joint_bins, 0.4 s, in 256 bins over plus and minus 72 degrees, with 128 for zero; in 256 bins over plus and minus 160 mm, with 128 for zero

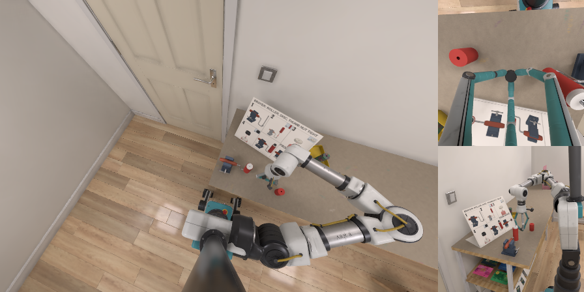R joints 128 65 -119 133 -82 80 -169, 356 -211 68, 0 0 -100, 60 80 0, 22, tips 0 -17 198, 15 9 199, -15 9 198. Torso joints 247. Base. Camera 147 5 945, 35 10 -93, 26 -97 -1

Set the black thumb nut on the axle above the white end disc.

137 112 138 120 147 134 131 10 128 128 128 128 128 128 128 128 128 128 128 128 128
